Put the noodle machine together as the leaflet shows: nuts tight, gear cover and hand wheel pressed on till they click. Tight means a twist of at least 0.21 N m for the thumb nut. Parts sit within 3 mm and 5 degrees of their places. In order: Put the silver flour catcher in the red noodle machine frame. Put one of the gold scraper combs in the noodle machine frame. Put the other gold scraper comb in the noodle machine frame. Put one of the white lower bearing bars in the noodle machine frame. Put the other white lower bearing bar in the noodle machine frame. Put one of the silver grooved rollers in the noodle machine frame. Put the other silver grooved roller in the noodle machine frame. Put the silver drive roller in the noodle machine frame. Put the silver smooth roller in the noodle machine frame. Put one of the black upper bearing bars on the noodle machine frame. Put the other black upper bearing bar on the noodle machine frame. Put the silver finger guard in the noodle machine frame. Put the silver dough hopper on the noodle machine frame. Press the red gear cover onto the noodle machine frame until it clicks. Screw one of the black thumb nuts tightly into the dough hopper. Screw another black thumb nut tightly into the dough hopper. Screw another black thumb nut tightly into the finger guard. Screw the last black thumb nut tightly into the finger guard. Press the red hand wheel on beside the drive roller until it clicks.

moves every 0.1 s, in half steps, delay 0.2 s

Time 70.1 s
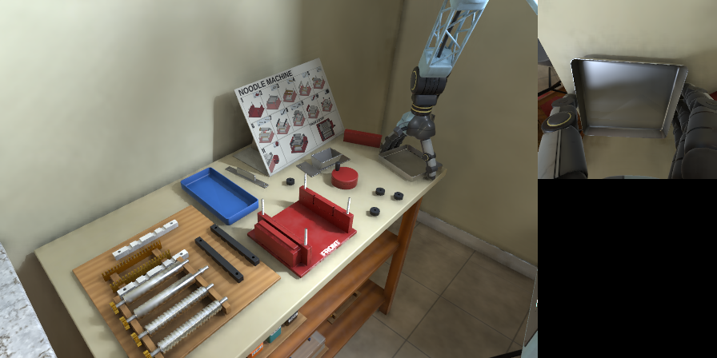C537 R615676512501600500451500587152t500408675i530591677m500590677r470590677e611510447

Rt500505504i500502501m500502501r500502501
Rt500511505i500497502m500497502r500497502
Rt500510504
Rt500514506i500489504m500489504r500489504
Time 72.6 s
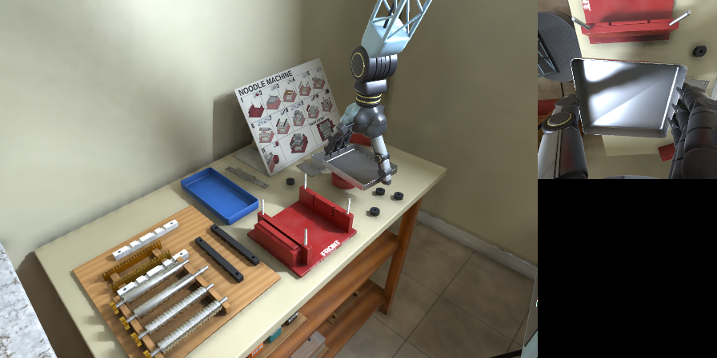C537 R556644459500600500438500578152t500407676i530589677m500588678r470588678e581477402

R420462426500494500500
R420462426498494500500t500515505i500491503m500492503r500492503
R420466428498494500500
R423472434500494500500
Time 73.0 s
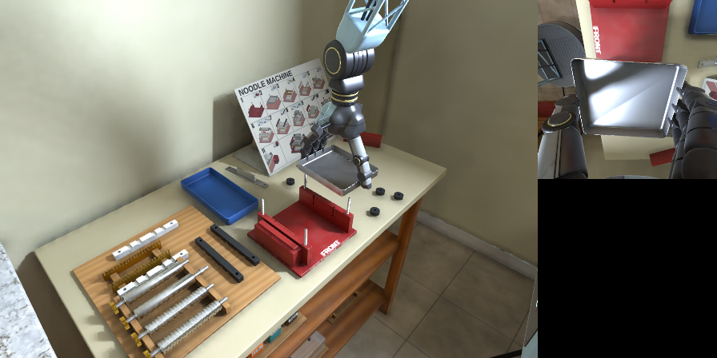C537 R539636444500600500434500575152t500407676i530589677m500588678r470588678e576472388

R437492442500494500500
R451512457
R469532475498498500500
R485544488
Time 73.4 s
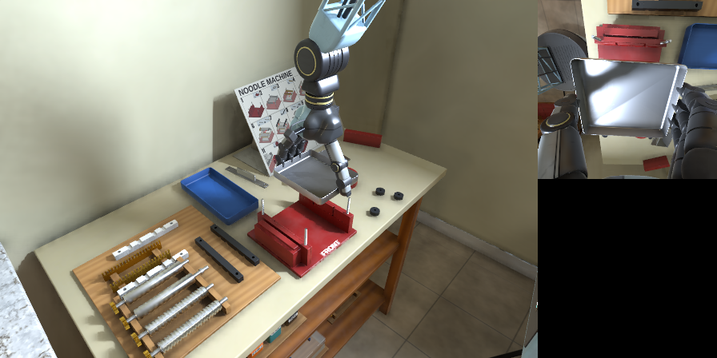C537 R525634431500600500431500572152t500407676i530589677m500589678r470588678e571472380

R495540494
R500526498
R502512500
R502504500
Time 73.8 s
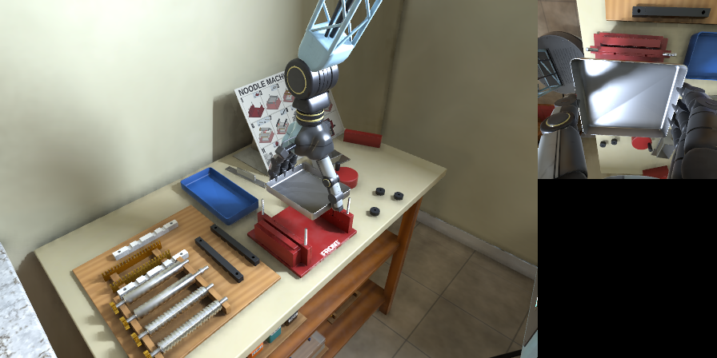C537 R522642430501600500431501572152t500407676i530589677m500589678r470588678e566476382

hold
hold
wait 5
R500504500
R498510502
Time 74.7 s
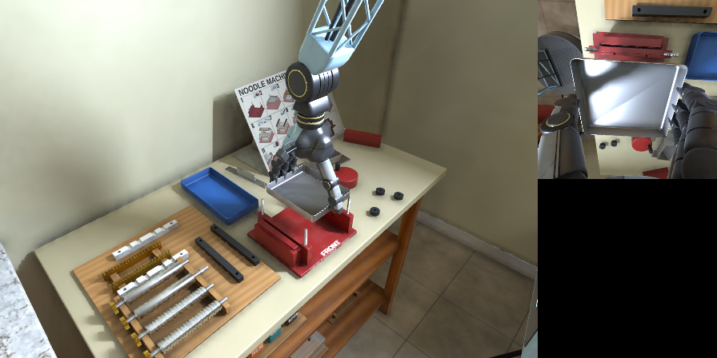C537 R523643430500600500431500572152t500407676i530589677m500589678r470588678e566476383

R496526502500500498500
R494540503
R496554500
R498562500502500500500
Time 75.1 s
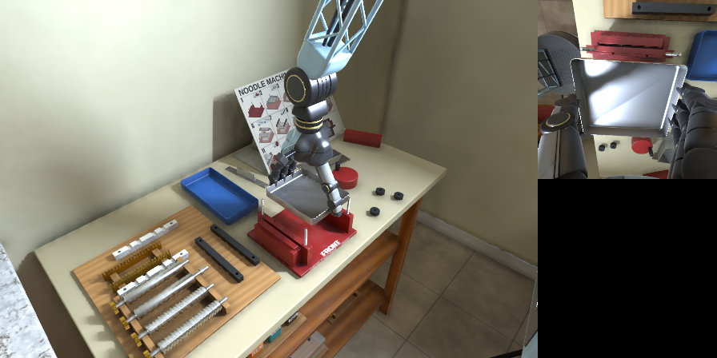C537 R522648430501600499431501572152t500407676i530589677m500589678r470588678e562480385

R500566500
R498566500
R500562502
R502554500
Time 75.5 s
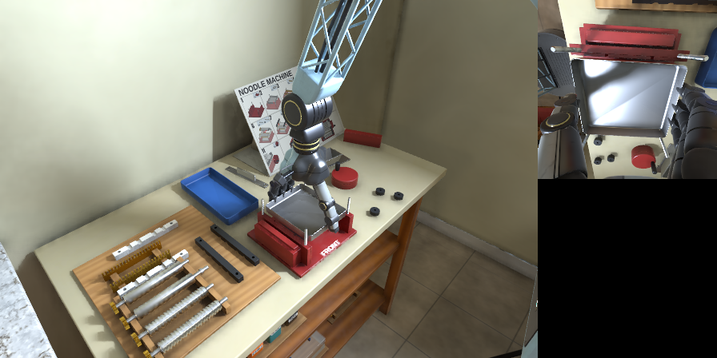C537 R521662430502600500431501572152t500407676i530589677m500589678r470588678e555489391

R502542500
R500530500
R500516500
R500508500
